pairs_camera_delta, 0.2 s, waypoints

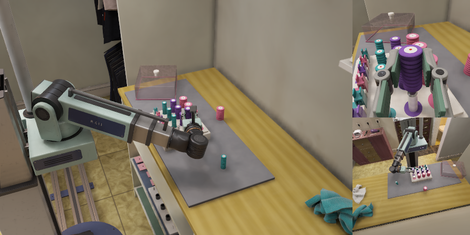R 50 -23 1497, -11 -56 82, 99 -9 8, 27. Base. Camera 1854, -3 -82 -57

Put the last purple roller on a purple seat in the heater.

position x=+1 y=+15 z=+9 rotation rx=+0.0 ry=+0.1 rz=-0.1 grip=-8 | base forward=+0 left=+0 turn_left=+0.0
